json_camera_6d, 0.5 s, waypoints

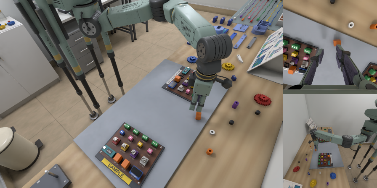R 219 34 599, 9 65 75, -34 73 -59, 37. Base. Camera 570, -10 -65 -75
{"arm": {"position": [0.219, 0.034, 0.599], "rotation": [0.938, 0.201, -0.284, -0.336, 0.733, -0.591], "gripper": 0.037}, "base": [0.000, 0.000, 0.000]}

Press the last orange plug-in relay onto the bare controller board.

{"arm": {"position": [0.227, 0.061, 0.583], "rotation": [0.954, 0.157, -0.257, -0.285, 0.740, -0.609], "gripper": 0.037}, "base": [0.000, 0.000, 0.000]}
